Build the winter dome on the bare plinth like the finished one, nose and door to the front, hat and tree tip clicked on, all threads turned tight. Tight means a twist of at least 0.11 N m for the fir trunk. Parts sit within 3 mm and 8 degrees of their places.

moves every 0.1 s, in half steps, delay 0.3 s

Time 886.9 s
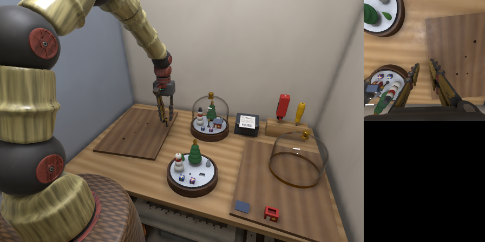C533 R476629467500600498404500529029e448495391

R478532600
R479544593
R484560575
R490570555
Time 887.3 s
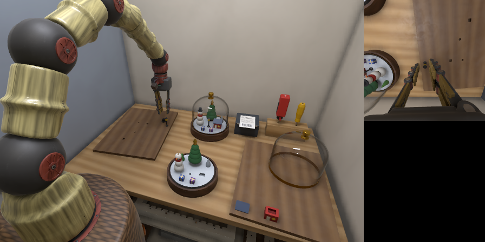C533 R471634490500600498404500529029e446508405

R496562526
R499542507
R501520497
hold
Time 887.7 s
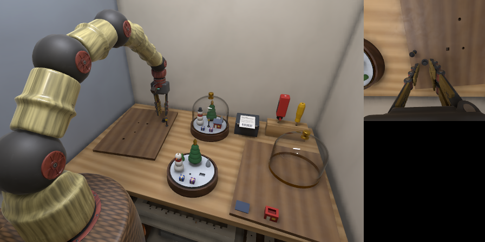C533 R468647503500600498404500529029e446524416

hold
R503496497502500499500
hold
R501496497
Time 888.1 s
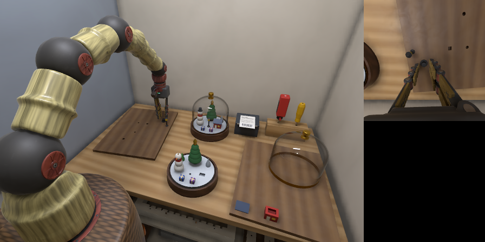C533 R468650503500600499404500529029e446526416

hold
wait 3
R501510497
R501522497
R501528497
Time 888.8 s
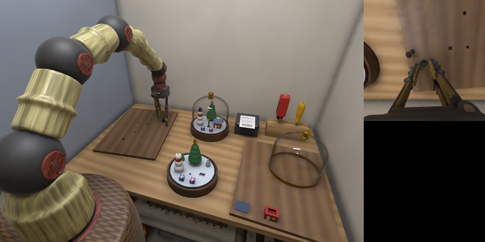C533 R468650503500600500404500529029e446526416

R502522499
R501512497
hold
R500496496500500500483
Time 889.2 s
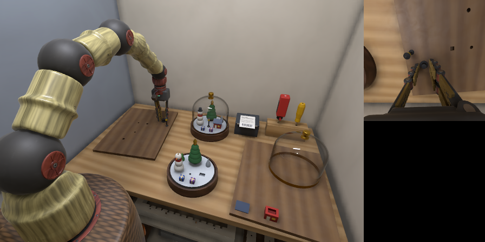C533 R468655503500600500404500529029e446529417

hold
R501496497
hold
hold
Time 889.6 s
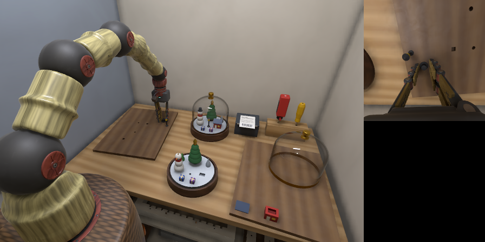C533 R468657503500600500404500529029e446530418

hold
hold
R501500497500500500496
hold
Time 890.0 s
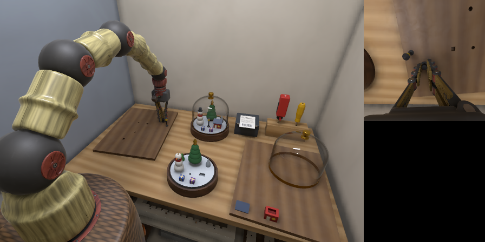C533 R468656503500600500404500529014e446530418

hold
R501482497500500500490
R502460495
R503428488
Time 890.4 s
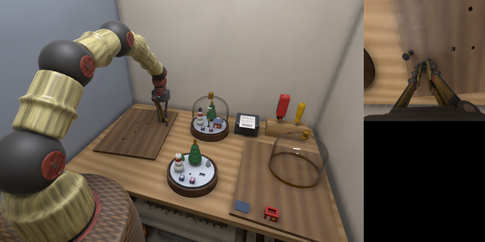C533 R468656503500600500404500529014e446530418

R506412471
R513408446
R519422421
R522438404
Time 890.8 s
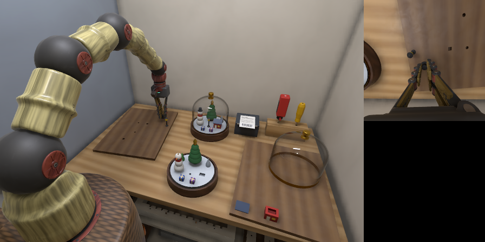C533 R468647502500600500404500529014e446524415

R525452396
R525466392498500501500
R526474389
R526476387
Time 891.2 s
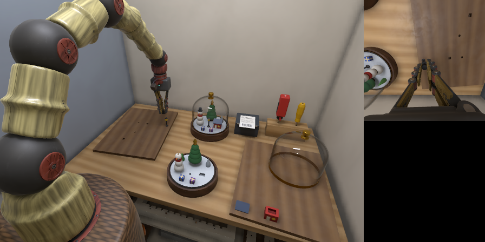C533 R472632485500600501404500529013e446506403

R526478387
R525480385
R526480387
R526478387
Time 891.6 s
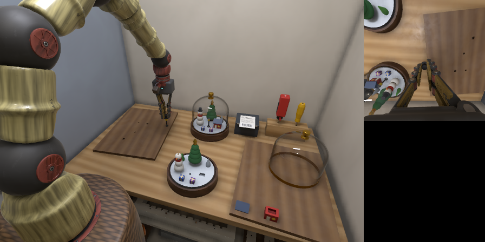C533 R477626462500600501404500529013e447492388

R526478387
R526480387
R526480387
R526480387
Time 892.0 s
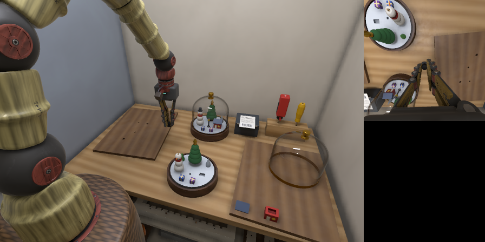C533 R483622435500600501404500529013e447480368

R524480388
R524482393
R521490402
R515508436
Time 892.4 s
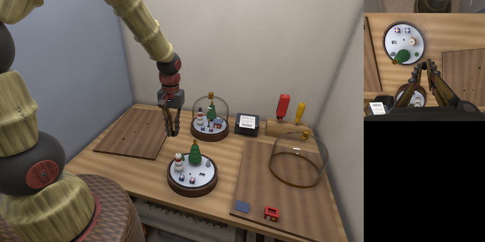C533 R489618412500600501404500529013e446474353

R506524471
R500520491
R499506498
hold
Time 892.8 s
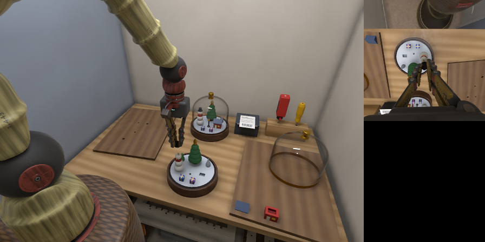C533 R492620398500600500404500529013e446472347

hold
hold
hold
hold
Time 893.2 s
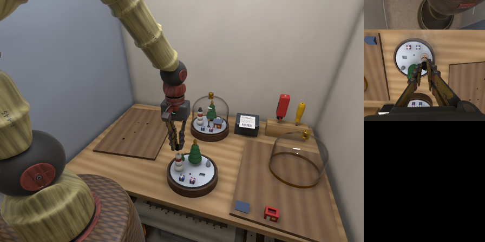C533 R492621397500600500404500529013e446473347

hold
hold
hold
hold
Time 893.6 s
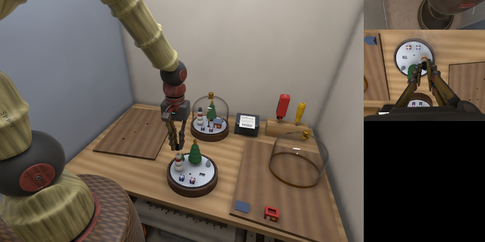C533 R492621398500600500404500529013e446473347

R499510498
R499522498
R499526498
R499520498
R497516499
R497510499
